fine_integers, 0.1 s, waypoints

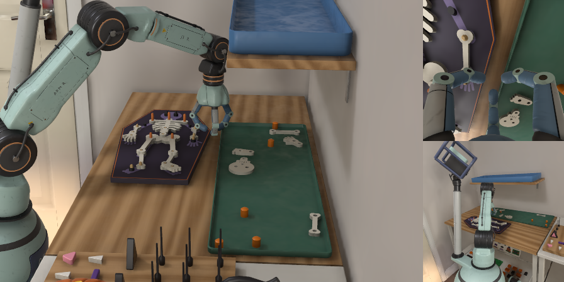R 472 323 39, -1 1 -100, 94 -34 -1, 31, tips 0 -24 133, 20 11 132, -20 11 133. Base. Camera 559 -1441 745, -5 92 -38, 100 5 1
47179,32280,3852,-25583,-18047,71,3071,0,-2359,13270,2046,1133,13226,-2003,1148,13253,0,0,0

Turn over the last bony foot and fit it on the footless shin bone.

49928,30377,3186,-27523,-15068,124,3070,0,-2383,13266,2069,1136,13220,-1994,1134,13251,53,9,0
